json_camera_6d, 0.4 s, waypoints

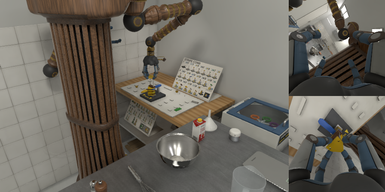R 54 -165 1823, 2 90 44, -81 27 -52, 51, tips 0 -34 179, 37 0 179, 0 36 179, -37 0 179. L -252 -431 1647, 65 2 -76, 1 -100 -1, 138, tips 0 79 179, 78 0 179, 0 -79 179, -78 0 179. Base. Camera 1714, -2 -90 -44
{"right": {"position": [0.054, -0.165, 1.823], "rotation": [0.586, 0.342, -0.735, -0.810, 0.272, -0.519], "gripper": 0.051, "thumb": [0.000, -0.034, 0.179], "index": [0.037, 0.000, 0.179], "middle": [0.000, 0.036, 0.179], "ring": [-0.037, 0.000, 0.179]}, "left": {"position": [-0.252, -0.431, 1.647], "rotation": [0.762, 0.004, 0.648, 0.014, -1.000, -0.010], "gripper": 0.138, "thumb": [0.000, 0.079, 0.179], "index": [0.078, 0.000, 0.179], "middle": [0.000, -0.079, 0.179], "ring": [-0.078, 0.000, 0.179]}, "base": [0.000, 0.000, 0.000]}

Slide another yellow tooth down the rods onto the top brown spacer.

{"right": {"position": [0.051, -0.155, 1.824], "rotation": [0.610, 0.332, -0.720, -0.793, 0.276, -0.544], "gripper": 0.037, "thumb": [0.000, -0.032, 0.178], "index": [0.030, 0.000, 0.177], "middle": [0.000, 0.030, 0.177], "ring": [-0.030, 0.000, 0.177]}, "left": {"position": [-0.251, -0.431, 1.647], "rotation": [0.761, 0.004, 0.648, 0.014, -1.000, -0.010], "gripper": 0.138, "thumb": [0.000, 0.079, 0.179], "index": [0.079, 0.000, 0.179], "middle": [0.000, -0.079, 0.179], "ring": [-0.079, 0.000, 0.179]}, "base": [0.000, 0.000, 0.000]}
